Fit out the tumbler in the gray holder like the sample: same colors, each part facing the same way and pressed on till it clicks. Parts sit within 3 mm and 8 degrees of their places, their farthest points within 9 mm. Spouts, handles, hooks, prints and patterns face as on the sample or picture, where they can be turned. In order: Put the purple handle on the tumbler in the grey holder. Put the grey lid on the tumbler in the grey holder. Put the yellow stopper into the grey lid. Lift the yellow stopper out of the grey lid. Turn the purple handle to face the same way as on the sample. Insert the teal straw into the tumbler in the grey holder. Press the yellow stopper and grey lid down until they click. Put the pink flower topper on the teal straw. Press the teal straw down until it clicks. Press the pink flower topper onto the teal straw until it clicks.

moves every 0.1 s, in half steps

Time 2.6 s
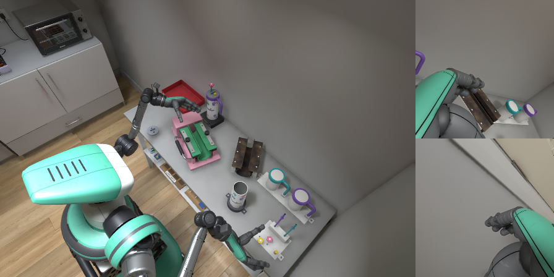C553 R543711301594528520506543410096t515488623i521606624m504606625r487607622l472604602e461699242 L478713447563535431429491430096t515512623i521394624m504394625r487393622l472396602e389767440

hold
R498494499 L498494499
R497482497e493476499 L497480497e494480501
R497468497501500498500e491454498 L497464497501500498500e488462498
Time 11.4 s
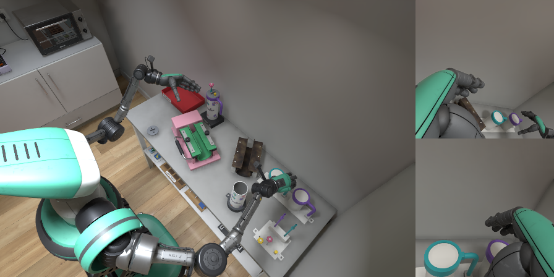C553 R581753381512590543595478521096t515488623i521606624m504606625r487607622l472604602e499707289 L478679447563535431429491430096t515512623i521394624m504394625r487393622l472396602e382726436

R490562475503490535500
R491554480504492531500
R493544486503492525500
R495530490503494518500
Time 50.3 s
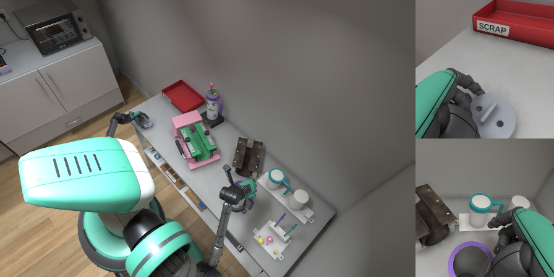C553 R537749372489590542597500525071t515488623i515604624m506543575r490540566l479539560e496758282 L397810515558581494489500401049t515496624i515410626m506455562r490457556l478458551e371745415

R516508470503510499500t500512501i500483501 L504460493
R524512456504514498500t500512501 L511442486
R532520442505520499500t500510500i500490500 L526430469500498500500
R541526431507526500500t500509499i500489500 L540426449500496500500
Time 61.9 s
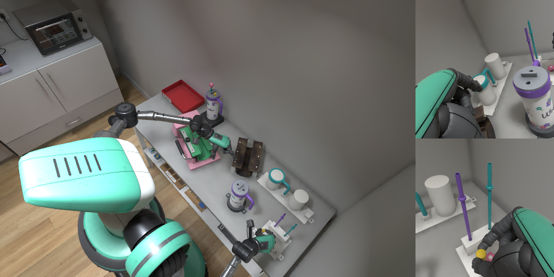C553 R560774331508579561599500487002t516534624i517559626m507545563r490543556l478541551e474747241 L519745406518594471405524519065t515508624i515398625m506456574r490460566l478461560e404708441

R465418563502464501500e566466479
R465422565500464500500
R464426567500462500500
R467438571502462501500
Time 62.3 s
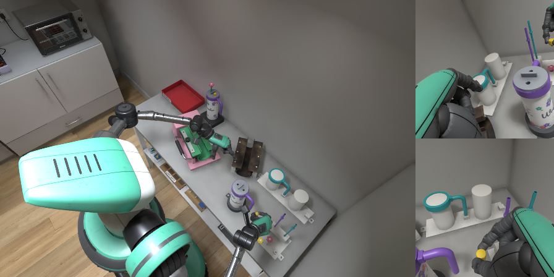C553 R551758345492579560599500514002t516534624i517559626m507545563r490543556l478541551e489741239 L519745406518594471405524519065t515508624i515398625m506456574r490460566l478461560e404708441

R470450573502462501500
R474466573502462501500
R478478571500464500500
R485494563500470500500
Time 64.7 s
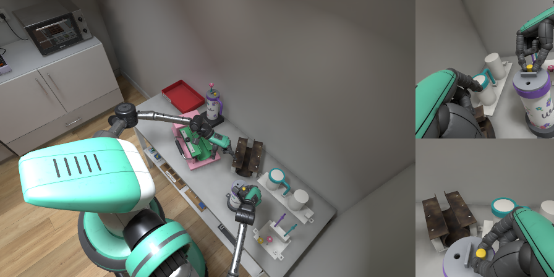C553 R541758372473578557587494550002t517535624i516559626m507545563r490543556l478541551e506742253 L519745406518594471405524519065t515508624i515398625m506456574r490460566l478461560e404708441

R500502500
hold
hold
Lt517490502i501493498m500500505r500500501
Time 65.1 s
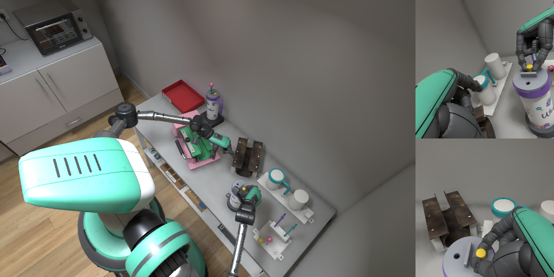C553 R541758372473578557587494550002t518535624i516559626m507545563r490543556l478541551e506742253 L519745406518594471405524519065t516507625i515398625m506456574r490460566l478461560e404708441

Lt547463496i504480491m498490532r500500517l500501504
Lt558434478i508467480m497446551r496473548l497492529
Lt537417459i509470479m498403529r493421546l487457544
Rt499509498 Lt497423455i507482485m500403494r493402515l480422523
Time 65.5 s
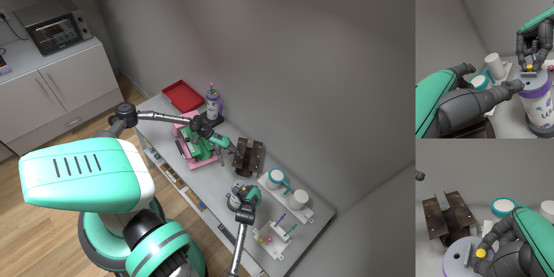C553 R541758372473578557587494550002t518535624i516559626m507545563r490543556l478541551e506742253 L519745406518594471405524519043t578432597i524364605m503383625r484411622l470440601e404708441

Lt480450469r496423484l484430500
Lt486480488i502496496m501489492r500475488l494466489
Lt496500501i498506507m500508506r500497497l499492494
Lt496514510i491537524m499545520r501526514l500505503
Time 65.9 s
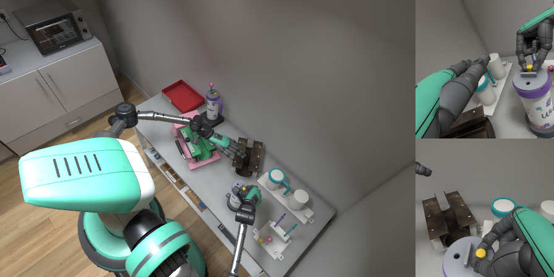C553 R541758372473578557587494550002t518535625i516559626m507545563r490543556l478541551e506742253 L519745406518594471405524519025t561401578i525363605m504358612r483364607l459386593e404708441

Lt488527512i490570527m500586500r504568509l506535511
Lt476538507i494578515m502590463r507591475l515569493
Lt468541495i500556500m503557454r506568450l516566466
Rt498508497i501490497 Lt476530493i502525496m502517469r503528456l505539461
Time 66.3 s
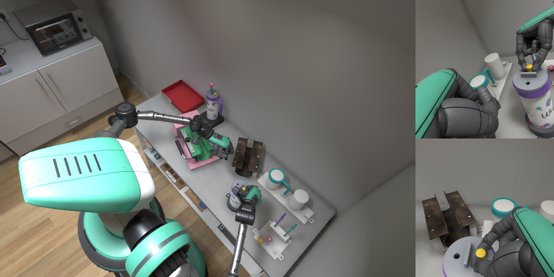C553 R541758372473578557587494550002t518535625i516559626m507545563r490543556l478541551e506742253 L519745406518594471405524519000t532444585i517450625m506456583r490459579l472460577e404708441

Lt485517494i501507498r501504481l504509473
Lt494506497m500501494r500501493l504500490
Rt498506498i501492498 Lt497502498m500500495r500500496
Rt499502499i500497499 Lt498501498i500502500m500500496l501499498
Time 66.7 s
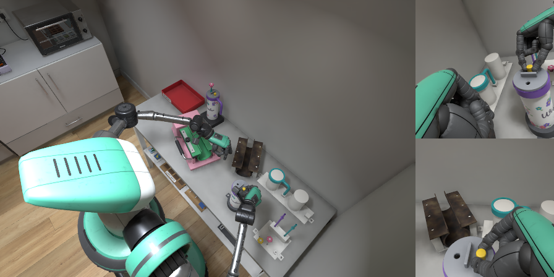C553 R541758372473578557587494550002t517535624i516559626m507545563r490543556l478541551e506742253 L519745406518594471405524519000t523455582i517452625m506456575r490460567l478462560e404708441

Rt500499500i500501500 Li500501500
Ri500501500
Rt500498501i500502500
Rt500497500i500502499
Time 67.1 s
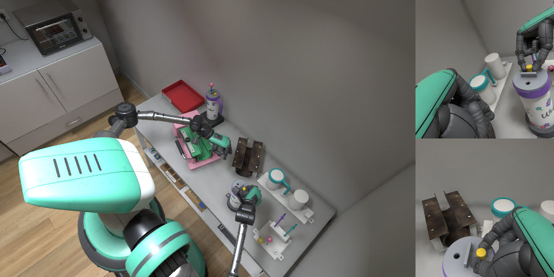C553 R541758372473578557587494550004t518534624i516562626m507545563r490543556l478541551e506742253 L519745406518594471405524519000t521455580i517453624m506456575r490460566l477461560e404708441

Rt500494500i500504499
Rt499494500
Rt499494501
R502492497t499495501 L504500493502498501500
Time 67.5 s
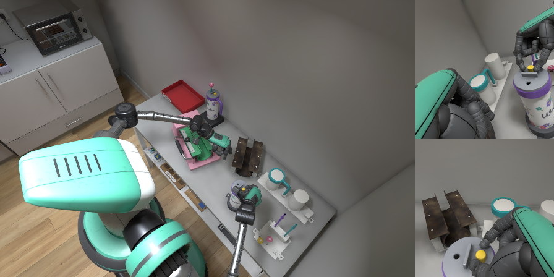C553 R541758372473578557587494550010t518530624i516565625m507545563r490543556l478541551e506742253 L519745406518594471405524519000t521455580i517453624m506456575r490460566l477461560e404708441

R502484492500502500500t498493501i500502501m500499503r500499502l500499502 L509502485502496501500
R509474482500508500500t497496500i499501500m500499506r500496503l501497503 L519504472500490500500e520490498
R516470470502516501500t498500500r500499505l500498505 L528504458500484500500
R521474461502524501500m500501505r500499503 L539504439500480500500
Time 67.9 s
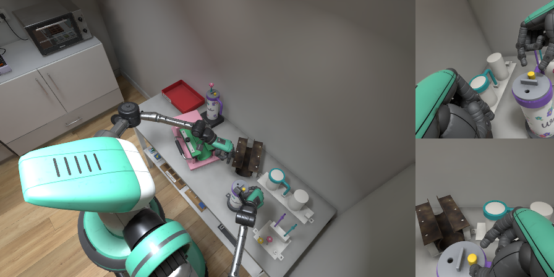C553 R543753367477577559590494543014t516526625i515566625m507544568r490541560l478539555e505740251 L523746399519594473403523511000t521455580i517453624m506456575r490460566l477461560e408706441

R524482456503532499500m500501504r500501505l500500502e477502477 L549510427500474500500
R527486455504536500500l501500502 L554510423500472500500
R527488455503538502500t499501500m500500502r500501503 L551510423500472500500
R528490454503538502500m499500502r500500502l501500502 L544506435501476498500
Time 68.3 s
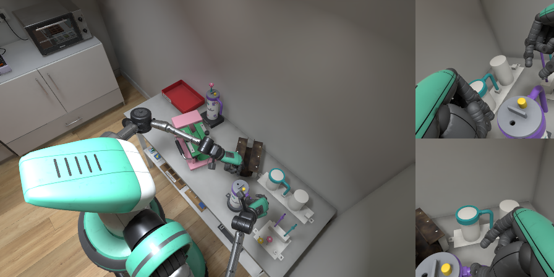C553 R549750358492575565598495518013t515527625i515566625m507544572r490541564l479539557e499742247 L534749383524594477403523493000t521455580i517453624m506456575r490460566l477461560e422710436

R530494450503538502500l500500502 L534506448501480498500
R532498447503536499500m500500502 L523504465500486500500
R536500445503536499500r500499501 L515502479498492499500
R542506441502536501500
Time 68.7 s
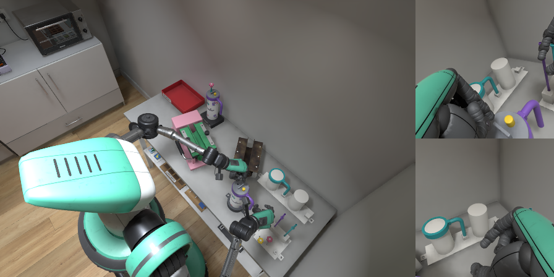C553 R556749348507574567600495495013t515527625i515567625m506544574r490541565l478539559e491746246 L538749377526594479404523485000t521455580i517453624m506456575r490460566l477461560e430713430

R547510437503538502500e471510499 L501500498501498498500
R553516432503538502500
R558518427502538501500
R558522427502536501500
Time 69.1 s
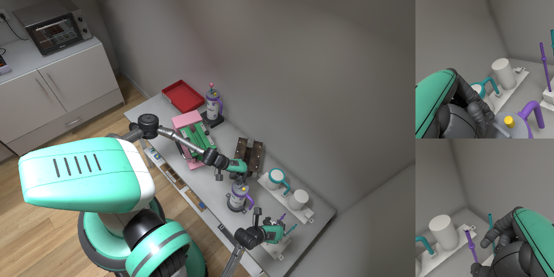C553 R568752334524573564595497468013t515527625i515567625m507544574r490540566l478539559e485748246 L539749377527594479404524484000t521455580i517453624m506456575r490460566l477461560e430714430

R555520433503536499500e484514511
R547518445504536500500e490514517
R539514455504536500500e496518526
R525508471502536501500e499520532
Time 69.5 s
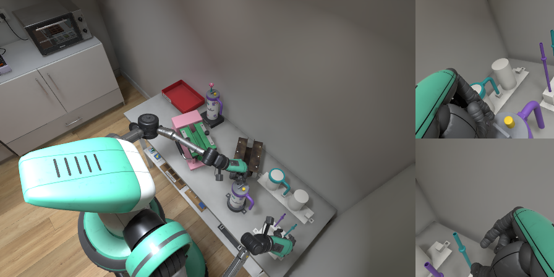C553 R579756321541571557582499442013t515527625i515567625m507544574r490540566l478539559e482751249 L539750377527594479404524484000t521455580i517453624m506456575r490460566l477461560e430714430

R512506484502532501500
R506500494502524501500
R500500500500514500500
R499498502500506500500
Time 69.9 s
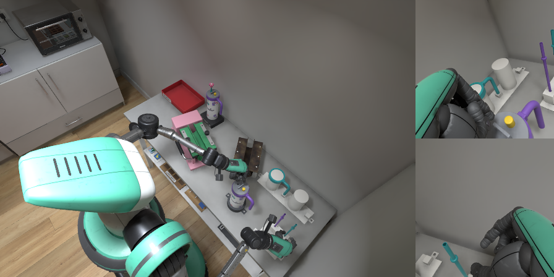C553 R581757319549571551572500431013t515527625i515567625m507544574r490540566l478539559e483755255 L539750377527594479404524484000t521455580i517453624m506456575r490460566l477461560e430714430

hold
hold
hold
L496498507500502500500
Rt500499500i500501500 L489498514500506500500
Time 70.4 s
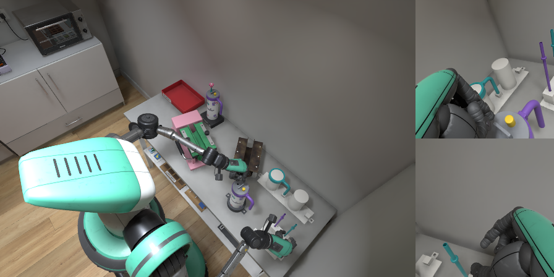C553 R581757319549571551572500430013t515527625i515567625m507544574r490540566l478539559e483755256 L538749378527594479404524485000t521455580i517453624m506456575r490460566l477461560e429714430

R497498505500498500500 L480496530500510500500
R492498509498492499500 L470494545500514500500
R485496517498484499500 L458492561500520500500e442470538
R480494525497478501500 L449492572499526502500
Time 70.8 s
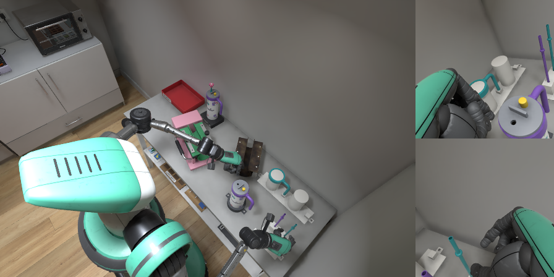C553 R579756322545571554577500436014t515526625i515567625m507544574r490540566l478539559e482754254 L531748388524594476403524497000t521455580i517453624m506456575r490460566l477461560e421710436

R473492533497472501500 L445492579499528502500
R470492538497468501500e505482473 L447492580500528500500
R469492540497464501500 L454494568500524500500
R468492541497462501500 L464494553500520500500
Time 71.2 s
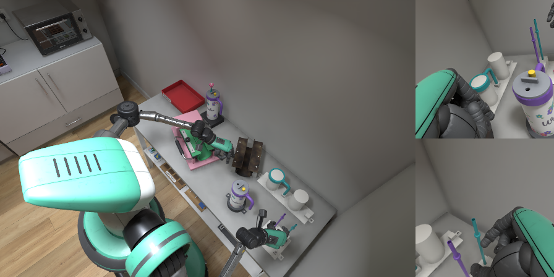C553 R572755330531573561590498456014t515526625i515567625m507544574r490540566l478539559e484751249 L521747403519594472404524514000t521455580i517453624m506456575r490460566l477461560e407705441

R468490541497464501500 L477496535499514502500
R470490542497464501500 L485498521499510502500
R469492544496464502500 L494498510
R469490544497462501500e530474481
